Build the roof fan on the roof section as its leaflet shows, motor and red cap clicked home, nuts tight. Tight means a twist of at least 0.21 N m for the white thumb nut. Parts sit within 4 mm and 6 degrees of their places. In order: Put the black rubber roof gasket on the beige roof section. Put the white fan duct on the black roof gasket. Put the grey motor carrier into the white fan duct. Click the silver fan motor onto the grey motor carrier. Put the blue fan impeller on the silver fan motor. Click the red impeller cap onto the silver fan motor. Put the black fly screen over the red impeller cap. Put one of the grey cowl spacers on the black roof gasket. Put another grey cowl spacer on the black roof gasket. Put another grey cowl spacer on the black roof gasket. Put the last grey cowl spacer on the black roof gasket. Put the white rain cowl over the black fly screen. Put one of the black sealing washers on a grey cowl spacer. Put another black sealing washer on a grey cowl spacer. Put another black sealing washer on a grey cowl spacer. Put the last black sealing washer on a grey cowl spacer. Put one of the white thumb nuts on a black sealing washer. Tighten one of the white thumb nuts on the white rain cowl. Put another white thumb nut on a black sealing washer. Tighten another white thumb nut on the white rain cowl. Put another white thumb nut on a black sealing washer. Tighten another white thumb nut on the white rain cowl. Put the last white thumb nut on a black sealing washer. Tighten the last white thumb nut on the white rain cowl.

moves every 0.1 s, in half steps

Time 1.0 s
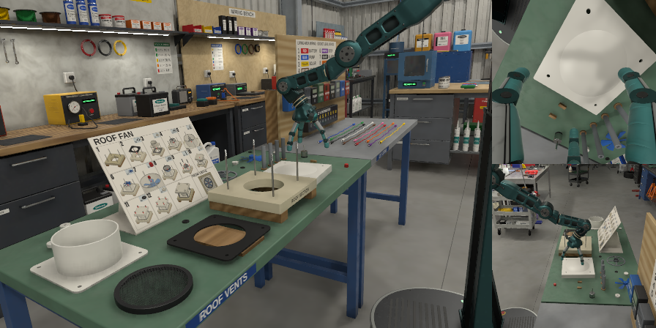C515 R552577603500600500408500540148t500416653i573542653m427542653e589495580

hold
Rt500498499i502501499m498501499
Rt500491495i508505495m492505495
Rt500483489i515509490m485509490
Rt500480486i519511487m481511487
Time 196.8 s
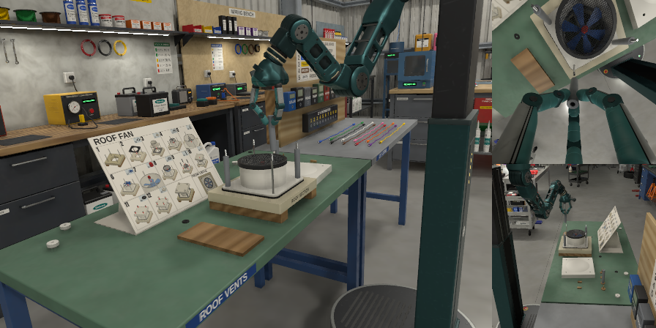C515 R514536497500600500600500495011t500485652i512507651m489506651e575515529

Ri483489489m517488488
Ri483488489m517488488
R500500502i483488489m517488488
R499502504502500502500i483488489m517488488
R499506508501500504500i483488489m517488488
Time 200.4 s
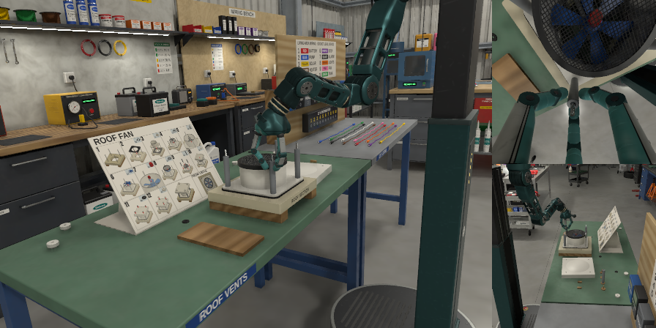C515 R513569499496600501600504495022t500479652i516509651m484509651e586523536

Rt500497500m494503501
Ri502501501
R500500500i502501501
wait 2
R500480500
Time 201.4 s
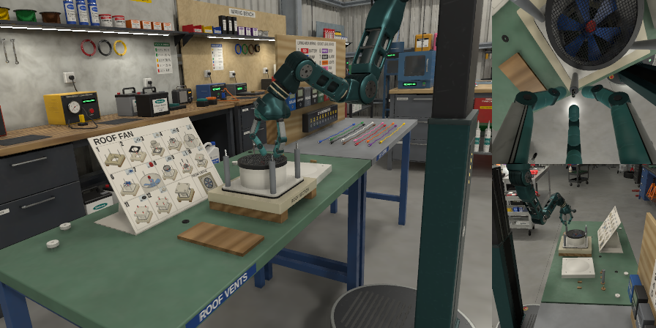C515 R513556499495600501600505495030t500477652i520512653m480512652e584522535

R500456520500506498500t500498500m498501500
R502476543500512500500t500499500
R506492566500518500500
R509504585500524498500
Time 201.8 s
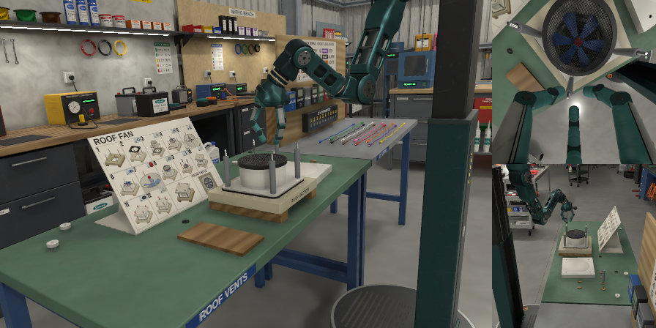C515 R514550508496600501599505486034t500475653i522513653m478513652e584522537

R509512597500528498500
R508514601500530498500
R508516601500532498500
R508516601500532500500
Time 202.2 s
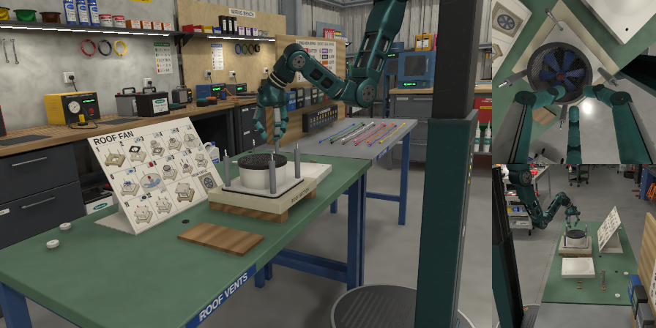C515 R516553530497600501593503464034t500475653i522513653m478513652e588526546

R510516601500534500500
R510514599502534498500
R509514595502534498500
R506514589500532500500
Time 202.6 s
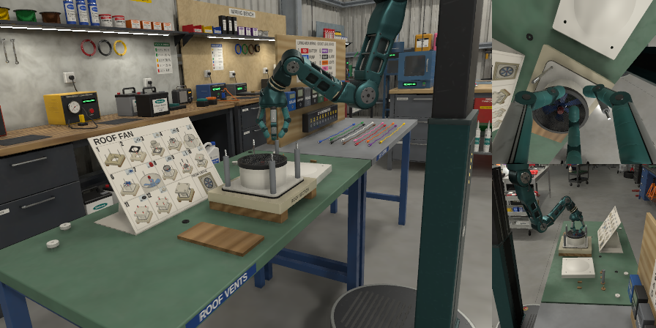C515 R518556552498600502581502441034t500475653i522513653m478513652e591528553

R507512585500530500500
R508512587502530500500
R509514593502534498500
R507514595500534498500
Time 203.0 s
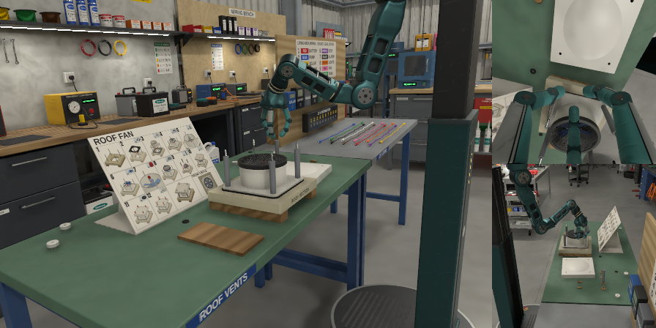C515 R520559571499600502564502423034t500475653i522513653m478513652e592528558

R507514595500534500500
R509514595500534500500
R509514597500534500500
R508514599502534500500
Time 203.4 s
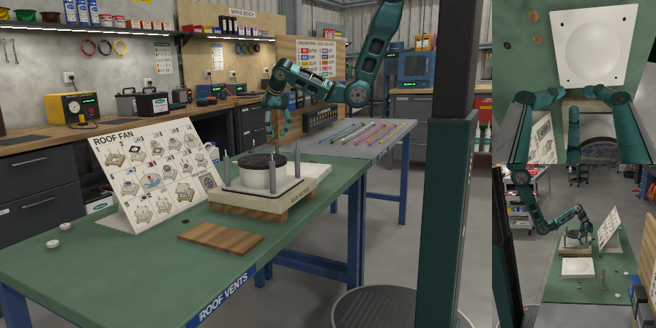C515 R522563593500600501542501409034t500475653i522513653m478513652e590528564

R508516601502532500500
R510516601500532500500
R510514601500532500500
R508514601502530500500
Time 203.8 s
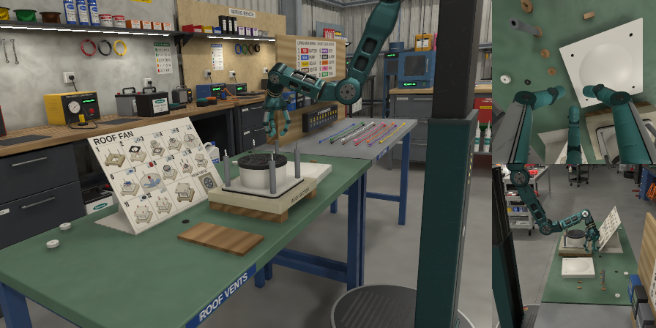C515 R524566615500600500519500402034t500475653i522513653m478513652e586525572

R508514601502528500500
R508514601500528500500
R508514599500528500500
R509514593500524500500
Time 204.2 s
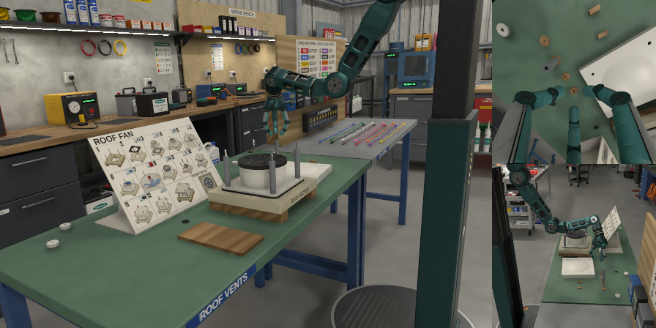C515 R526569637500600499497499400034t500475653i522513653m478513652e580519583

R507512583502520500500
R506514558502514500500
R502518531502508500500
R502512513
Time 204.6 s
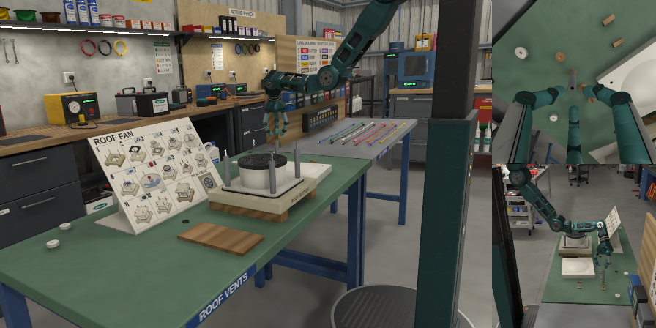C515 R527573651500600499486499401034t500475653i522513653m478513652e576514592

hold
hold
R500500498500500500500
R500504500
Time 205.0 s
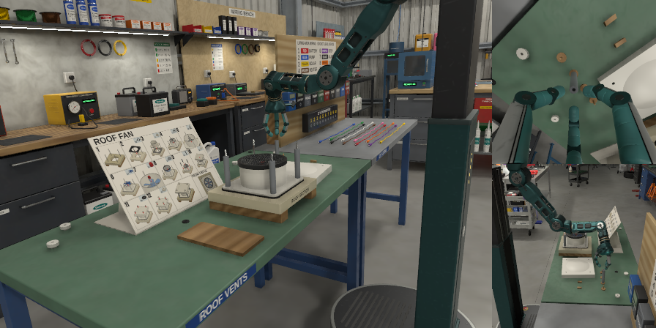C515 R527573651500600500485500401034t500475653i522513653m478513652e576514592

R500516500
R500528500
R500534500
R500536500
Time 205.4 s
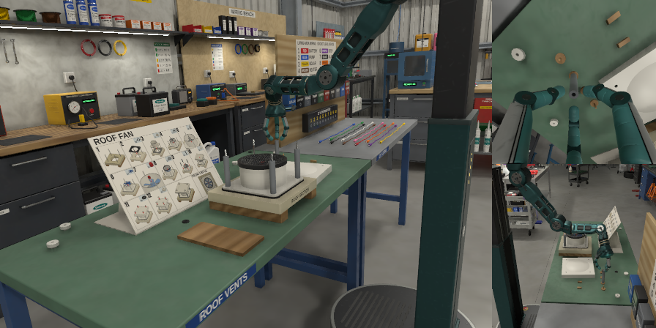C515 R527578651500600500485500401034t500475653i522513653m478513652e575513592

R500534500
R500530500
R500516500
R500504500
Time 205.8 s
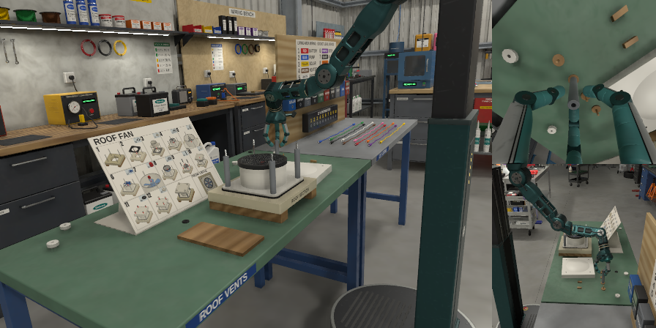C515 R527585651500600500485500401034t500475653i522513653m478513652e574513593

hold
Rt500503500i497498500m502499500
Rt500509500i492496500m507496500
Rt500512500i490494500m510494500
Rt500503499i496498498m503498499
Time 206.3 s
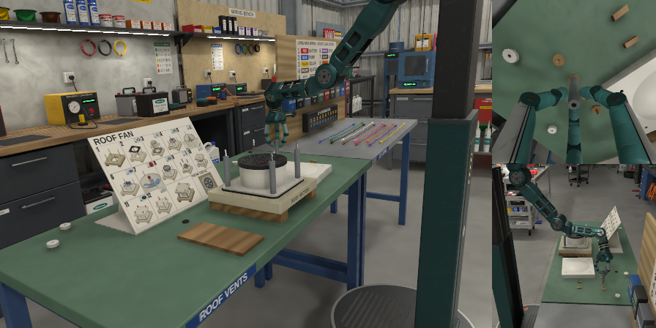C515 R527585651500600500485500401025t500480653i518510653m481511652e574513593

Rt500508496i489494494m511494495
Rt500502500i499500500m503498500
Rt500506498i494496498m506496498
Rt500512495i486492493m513492493
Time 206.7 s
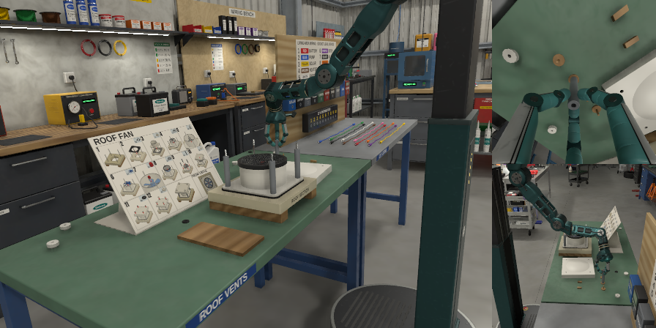C515 R527585651500600500485500401014t500485652i513508652m486508652e574513593

Rt500517490i479488486m520488486
Rt500516491i480489487
hold
Rm519489488
hold
R500496500
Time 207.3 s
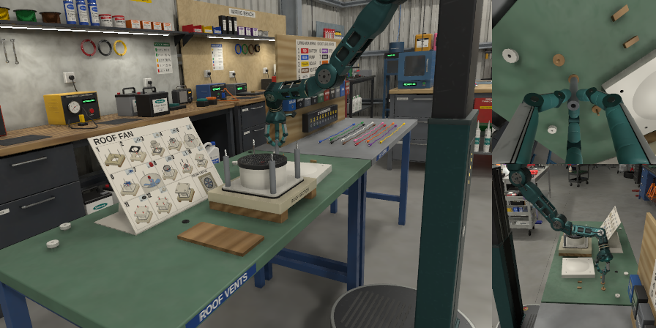C515 R527585651500600500485500401011t500486652i511507651m488507651e574513593

R500478500
R499458496
R496442479500494500500
R490436457500488500500
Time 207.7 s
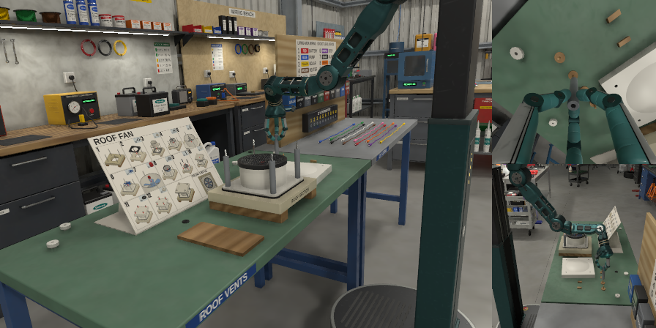C515 R527577649500600500487500401011t500486652i511507651m488507651e576515591

R482442432500480500500
R475452412500474500500
R475456404498470498500
R473458404498468498500
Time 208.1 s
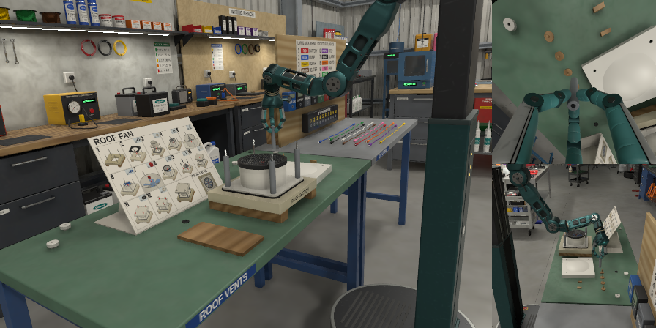C515 R523566635500600501502501400011t500486652i511507651m488507651e579520581

R473458404498468500500
R473458404498468500500
R475458404498468500500
R475458404498468500500
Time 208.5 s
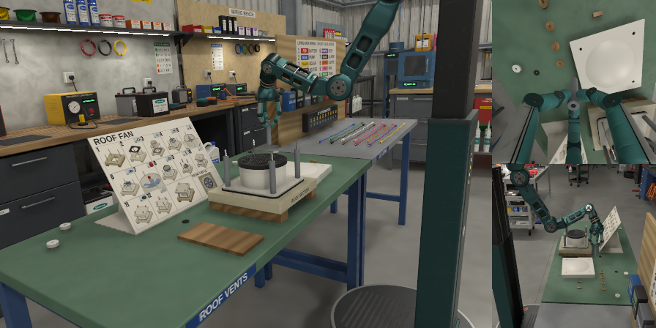C515 R516555611500600501530501404011t500486652i511507651m488507651e579522572

R473458404498466500500
R473458404498466500500
R473458406500466500500
R475456406500466500500
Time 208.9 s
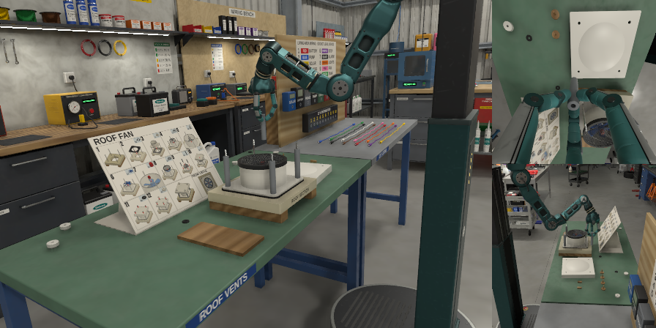C515 R510546589500600501553501415011t500486652i511507651m488507651e576522565

R475456404498466500500
R473458404498466500500
R473458406498468500500
R474460408498468500500
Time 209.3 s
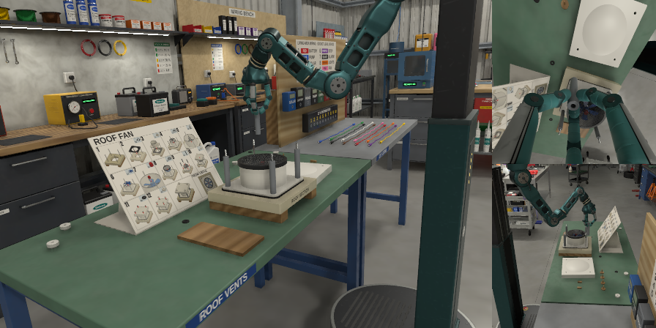C515 R504537568500600501573501432011t500486652i511507651m488507651e570518557

R478474419498472500500
R483492436500478500500
R489512461500486500500
R495522483
